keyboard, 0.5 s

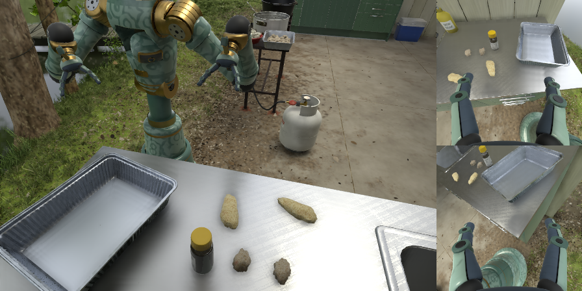R -376 328 671, 42 60 -68, -90 17 -40, 83, tips 0 -50 96, 0 49 97. L 4 283 596, -30 54 -78, -92 6 39, 83, tips 0 50 96, 0 -49 97. Camera 1436, 1 62 79, 100 -1 0

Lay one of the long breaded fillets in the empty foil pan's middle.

R> f45 L> f44 s1
